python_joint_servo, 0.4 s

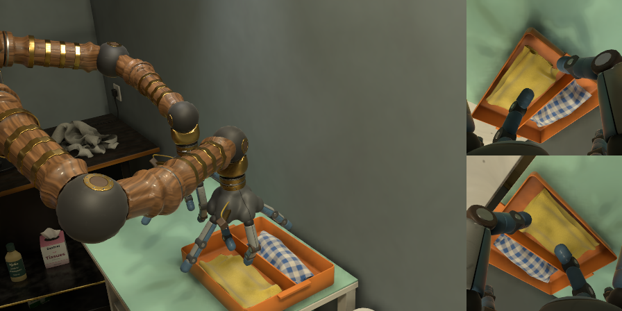R joints 81 73 -103 112 68 -84 -56, 554 -459 176, 1 0 -100, 0 100 0, 54, tips 0 -38 179, 144 0 159, 0 36 179, -146 0 157. L joints 0 77 -101 88 76 -78 -5, 564 -206 171, 2 -1 -100, 9 100 0, 54, tips 0 37 179, 146 0 158, 0 -36 179, -146 0 158. Torso joints 478. Base. Camera 31 -1411 900, 44 80 -40, 86 -51 -7
right.servo_j([1.417, 1.267, -1.800, 1.962, 1.192, -1.472, -0.973])
right.gripper.move(0.054)
right.move_thumb(0.000, -0.038, 0.179)
right.move_index(0.144, 0.000, 0.159)
right.move_middle(0.000, 0.036, 0.179)
right.move_ring(-0.146, 0.000, 0.157)
left.servo_j([0.004, 1.342, -1.765, 1.530, 1.325, -1.364, -0.082])
left.gripper.move(0.054)
left.move_thumb(0.000, 0.037, 0.179)
left.move_index(0.146, 0.000, 0.158)
left.move_middle(0.000, -0.036, 0.179)
left.move_ring(-0.146, 0.000, 0.158)
torso.move(0.478)
base.move(0.000, 0.000, 0.000)

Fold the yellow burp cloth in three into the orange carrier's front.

right.servo_j([1.613, 1.325, -1.822, 2.147, 1.226, -1.496, -0.993])
right.gripper.move(0.070)
right.move_thumb(0.000, -0.045, 0.179)
right.move_index(0.146, 0.000, 0.158)
right.move_middle(0.000, 0.045, 0.179)
left.servo_j([0.165, 1.365, -1.793, 1.843, 1.303, -1.418, 0.065])
left.gripper.move(0.070)
left.move_thumb(0.000, 0.045, 0.179)
left.move_index(0.145, 0.000, 0.158)
left.move_middle(0.000, -0.045, 0.179)
torso.move(0.479)
